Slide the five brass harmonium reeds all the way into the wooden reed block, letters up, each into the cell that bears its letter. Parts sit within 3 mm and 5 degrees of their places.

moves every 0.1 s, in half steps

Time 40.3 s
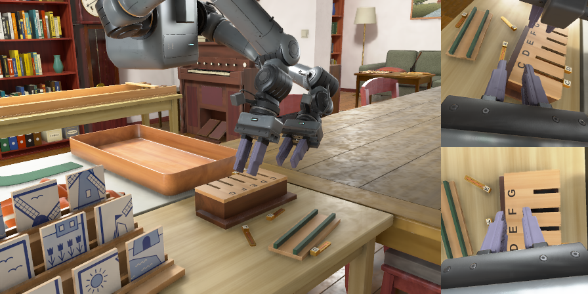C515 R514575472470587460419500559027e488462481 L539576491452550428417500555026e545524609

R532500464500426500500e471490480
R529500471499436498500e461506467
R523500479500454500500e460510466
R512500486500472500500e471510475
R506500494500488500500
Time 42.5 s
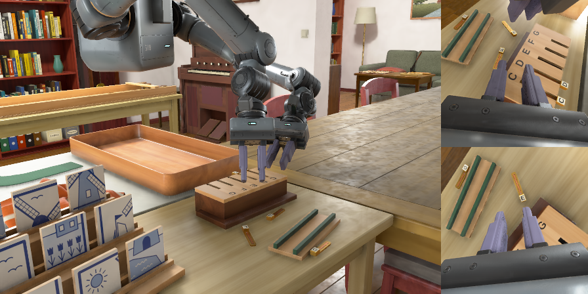C515 R517575457500587450400499499027e475463464 L531576487461550423411500545026e526524606

B469446541
B470446540
B471450538
B474456534
B479463528
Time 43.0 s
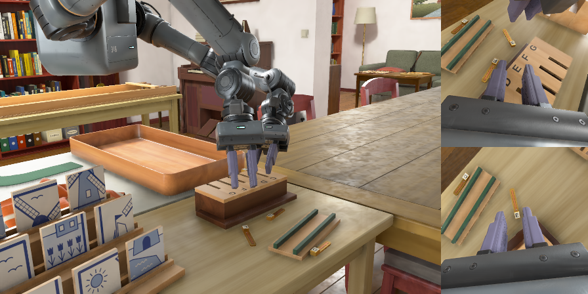C515 R512575448507587451401499485027e470463449 L522576480472550418405500532026e499524597

B484473521
B490484513
hold
hold
hold
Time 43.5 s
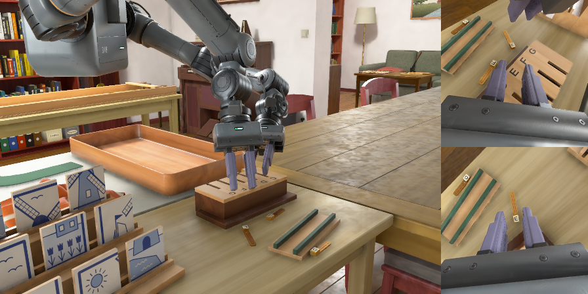C515 R512575447509587451402500482027e469463444 L521576479475550417404500529026e492524593

hold
hold
hold
hold
hold
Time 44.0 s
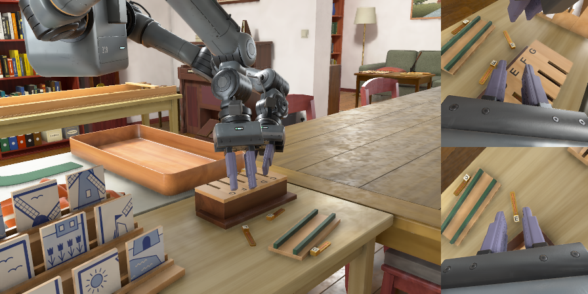C515 R512575447509587451402500482027e469463445 L521576479475550417404500529026e492524593

hold
R500500500500500500492
hold
hold
hold
R500504500
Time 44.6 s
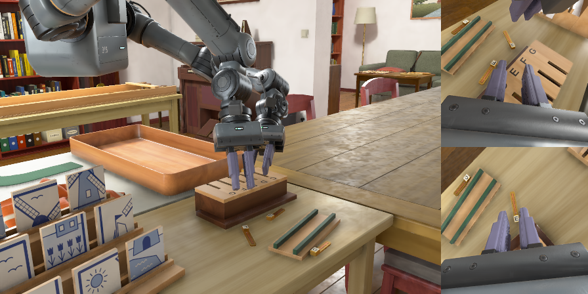C515 R512575447509587451402500482019e469463445 L521576479475550417404500529026e492524593

R501516502503500501500e497520488
R501532502505500501500e493538476
R501550502510498501500e493558474
R502562503510498501500e490566471
R504562502510500501500e491562477
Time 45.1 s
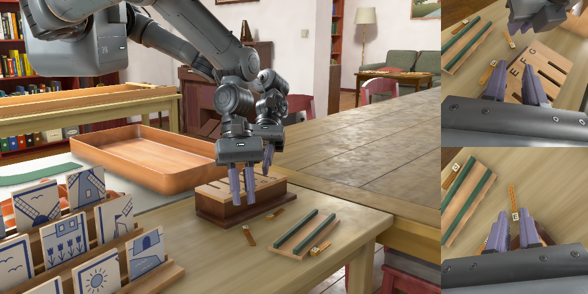C515 R512585448508590456402500481019e468474439 L521576479475550417404500529026e492524593

R504554502507500500500e492558484
R503542501504498500500e495548489
R500534500
R498524501
R500516500
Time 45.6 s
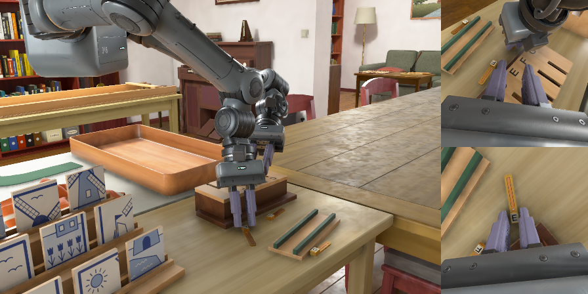C515 R512596448508591460402500480019e467485437 L521576479475550417404500529026e492524593

hold
R500502500
hold
hold
R500502500500500500481
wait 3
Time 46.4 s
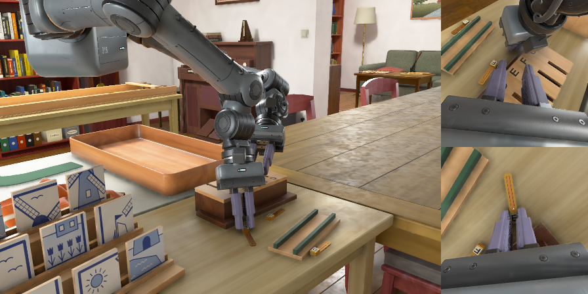C515 R512597448508591460402500480011e467485437 L521576479475550417404500529026e492524593

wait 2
R500500500
R500492500
R502478503
R504454514500496500500
R504436526501490502500 L500502500
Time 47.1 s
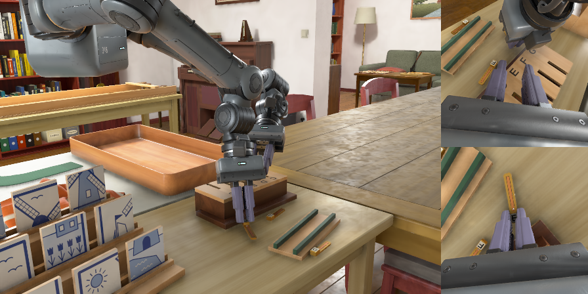C515 R513592449509591460402500479011e466483437 L521576479475550417404500529026e492524593

R497428546503484501500 L497516499
R487434564503480501500e502460508 L495526499
R473450582501478502500e514466519 L495522499
R462466596500476500500e527462537 L500514500
R453478603500474500500e535462549 L500512504
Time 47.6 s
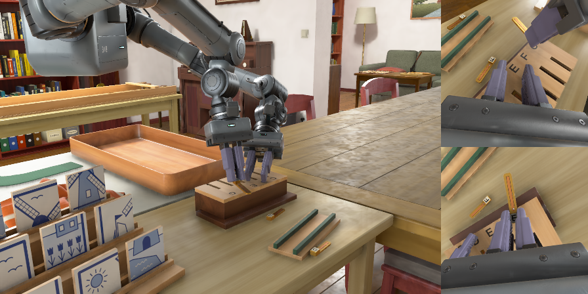C515 R508576468516592464408500461011e468472440 L520580478475550417404500529026e491525592

R449484606501474502500e541460564 L498512504
R448492604501476502500e546464580 L495520508
R452500602501476502500e548466595 L491530512
R456516597498476501500e549482601 L489538516
R463528586497478499500e544508592 L488546519
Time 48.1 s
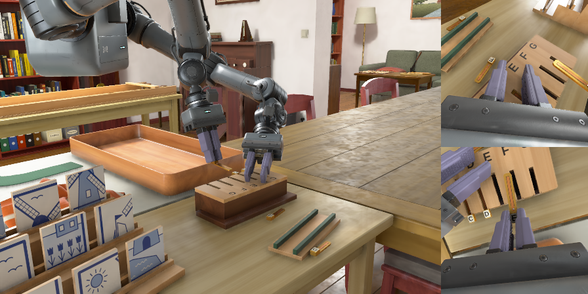C515 R495575496524592468420500440011e481463464 L519581479474547415404501529026e490527593

R471534564500482500500e531526570 L490548518
R482530544500488500500
R490518522500494500500
hold
hold
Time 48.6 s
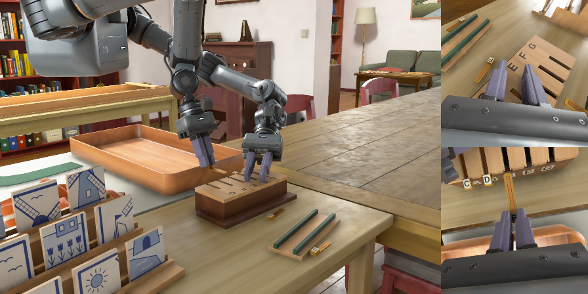C515 R492581505528591470426500432011e486468475 L519581479474545415404500529026e490528594

hold
hold
hold
R491500505
R491500508
R491502508
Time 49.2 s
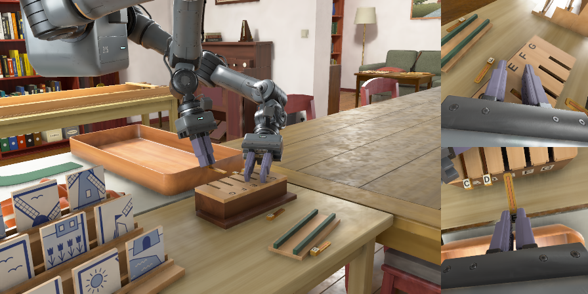C515 R492581506528591470426500432011e486468475 L519581479474545415404500529026e490528594

hold
hold
hold
R499512498500500500500
R506522494
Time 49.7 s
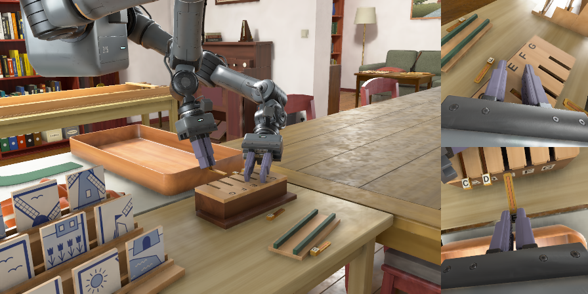C515 R492582505528591470426500432011e486469475 L519581479474545415404500529026e490528594

R506518494
R502508496
R499506498
R497506499
R498504501
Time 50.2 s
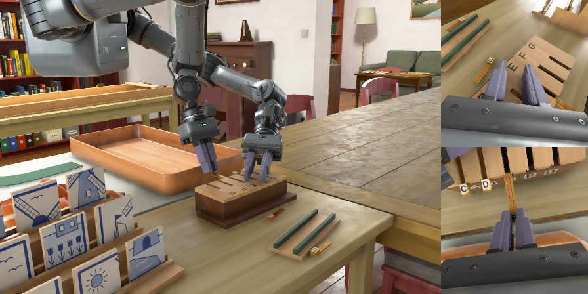C515 R494584504528591470426500432011e486471473 L519581479474545415404500529026e490528594

R501502497499500498500
R507500489
R515496482496500498500
R522496475
R527496472
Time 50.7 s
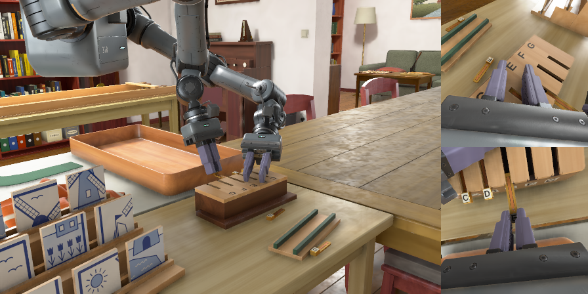C515 R497584500528591469426500432011e485470470 L519581479474545415404500529026e490528594

R528496469498500497500
R528496469
R528498469
R527498472
R523496477
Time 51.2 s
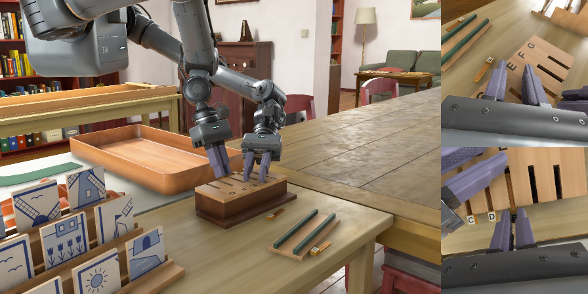C515 R502584494528591470426500432011e482469463 L519581479474545415404500529026e490528594

R517496482
R513496487
hold
R503498498499500498500
R498500501
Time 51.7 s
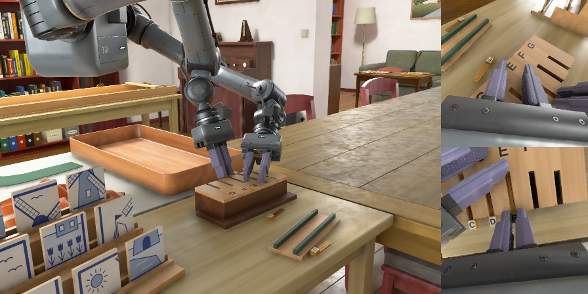C515 R503584493528591470426500432011e482469462 L519581479474545415404500529026e490528594

R498502504500500500500
hold
hold
hold
R498502504500500500510
R498502504500500500508e501494506
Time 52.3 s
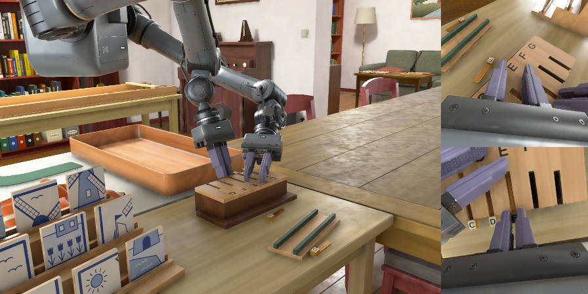C515 R503584493527591470426500432011e482469462 L519581479474545415404500529026e490528594

hold
hold
R493500504
R493494504
R495488503500498500500
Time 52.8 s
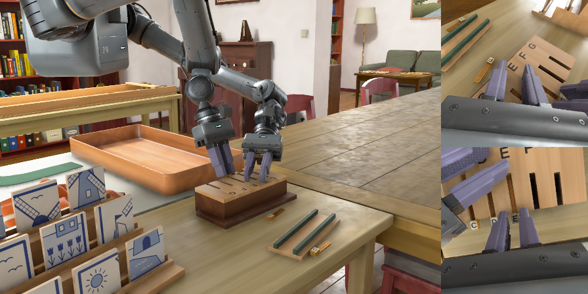C515 R504583493528591470426500432019e482468463 L519581479474545415404500529026e490528594

R499480498500490500500e486494473
R505476490500480500500e474498450
R514478477501464502500e456508419
R522482470501448502500e433526389
R528488462501438502500e413534380
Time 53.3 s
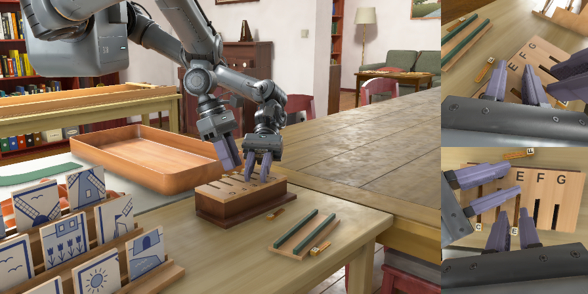C515 R509576487535591480452500412019e472470446 L519581479474545415404500529026e490528594

R531494458500432500500
R532500460502430499500
R539502456501432497500
R544502450500432496500e414538440
R548504440499432494500e431544455
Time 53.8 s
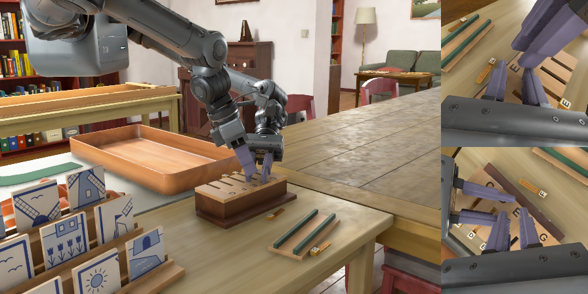C515 R519576474540591507516500401019e447477423 L520581478474545415404500529026e490527593

R532518453499428498500e457534475
R528522462501428497500e478526487
R524530462501430497500
R519536465500434500500
R512534474500446500500
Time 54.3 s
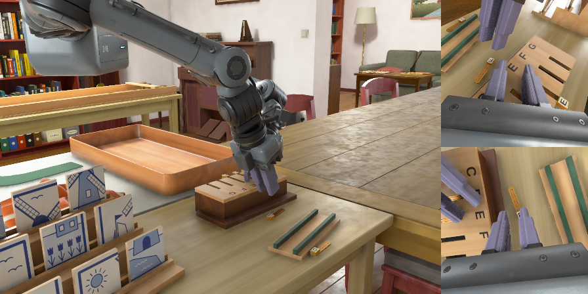C515 R527582463528591530572500431019e443483420 L519581479474545415404500529026e490527594

R509526483500462500500
R500518493500480500500
hold
hold
R493504504
hold
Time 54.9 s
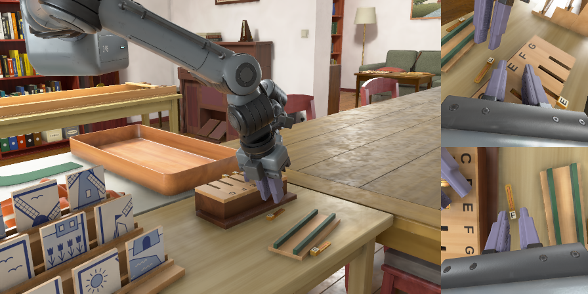C515 R528585461525591533581500441019e447484422 L519581479474545415404500529026e490527594

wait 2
R493506504
hold
R493504504498498501500
hold
R496504505
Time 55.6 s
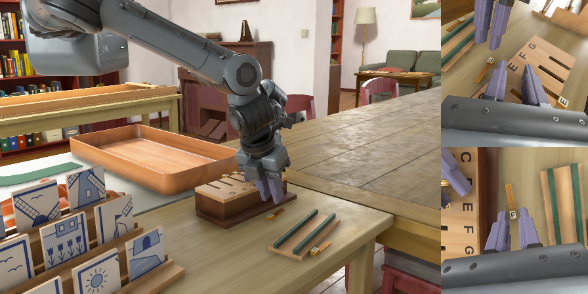C515 R528585461524591532581499441019e447484422 L519581479474545415404500529026e490527594

R493510504
R491518508
R489528509
R489538509
R490540506
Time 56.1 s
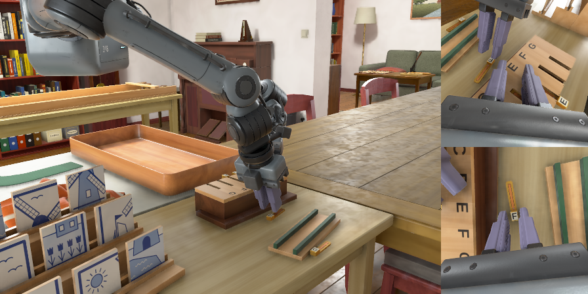C515 R527592461524592532581500441019e448486423 L519581479474545415404500529026e490527594

R492534507e504524502
R491528505e500526500
R493522504503500501500e501514502
R495516503e504506502
hold
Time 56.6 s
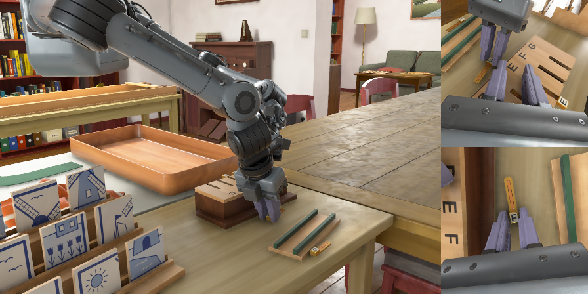C515 R527597462524591534581500442018e449491424 L519581479474545415404500529026e490528594

hold
R494506506500500500482
hold
hold
hold
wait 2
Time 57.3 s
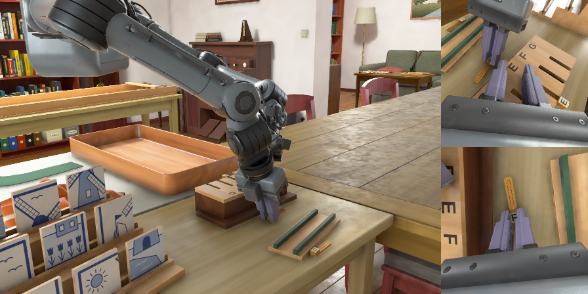C515 R527597461524591533581500441011e449491423 L519581479474545415404500529026e490528594

hold
R492500507
R492490507
R491472508500514500500
R490458511502530499500
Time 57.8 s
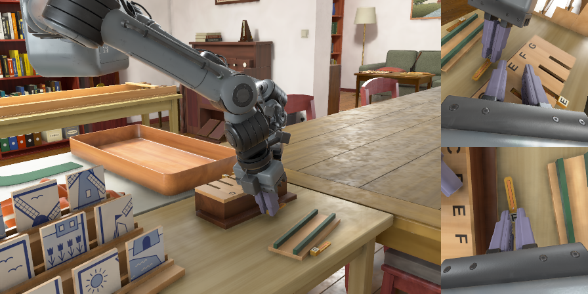C515 R527592462527591531577500436011e447490422 L520581479474545415404500529026e490528594

R486448515503546498500
R484440519505560497500
R473444528502568499500
R460456538501570502500
R446470554499570505500e515488505
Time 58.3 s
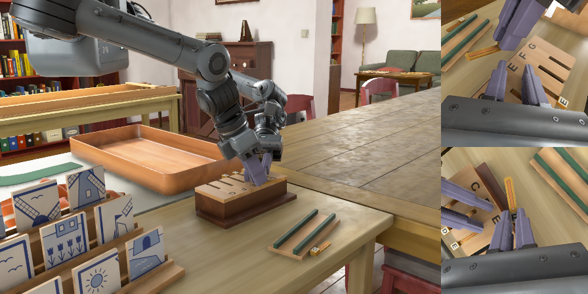C515 R520577469542590512527500404011e437487417 L519581479474545415404500529026e490528594

R432484565499570510500
R427492568499568510500
R425496566500564512500
R425500566501562513500
R427502565502560511500e605486577
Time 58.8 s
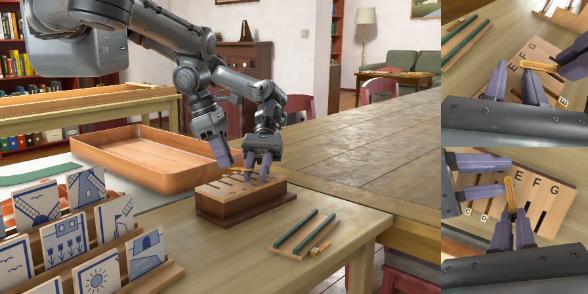C515 R502574486534593489467501406011e455484427 L519581479474545415404500529026e490528594

R427508565501560506500e607470596
R429522560498558501500e610458623
R435530551495552496500e602460642
R446532538492540495500e578476628
R463526525494526494500e549490597
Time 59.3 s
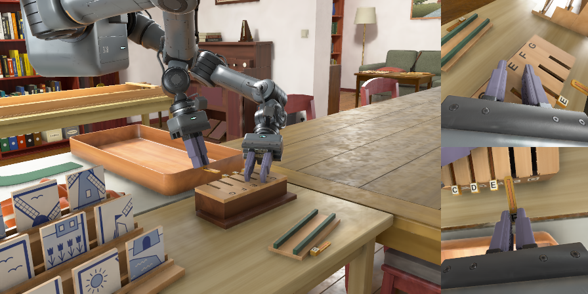C515 R487580499528592472429500429011e481475458 L519581479474545415404500529026e490528594

R478518511496514498500e524502551
Re507500515
hold
hold
hold
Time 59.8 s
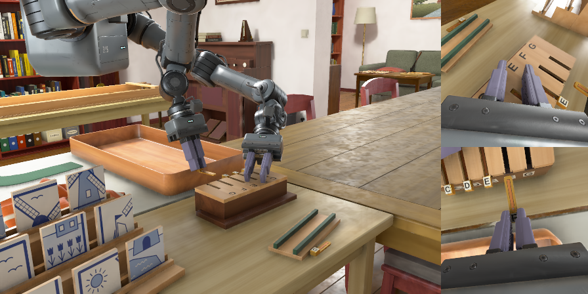C515 R486581499528591470427500432011e484475465 L519581479474545415404500529026e490528594

R494502506506502506500e491488482
R495506503510502508500e485484472
R501514497506500506500e491486485
R502520496e498496497
R502516496
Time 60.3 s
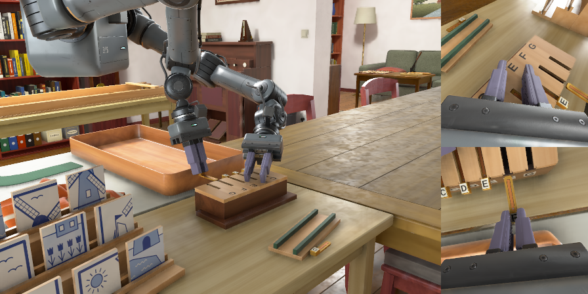C515 R488584498524593473426500433011e482473461 L519581479474545415404500529026e490528594

R502508496
R499506498
R496508500
R496506500
R501502497
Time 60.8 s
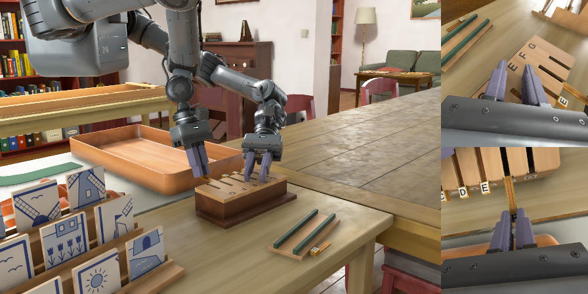C515 R488585497524593473426500432011e482474460 L519581479474545415404500529026e490528594

R508500490499500498500
R513498483
R520498479
R524498474
R524498474
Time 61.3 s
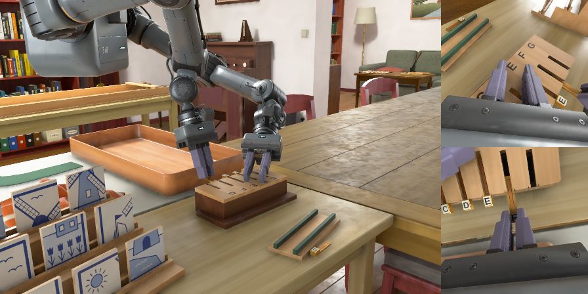C515 R492584493524594474426500433011e479473455 L519581479474545415404500529026e490528594

R524498474e488506479
R524498474e487506478
R524498474e488502479
R520498479
R514498485
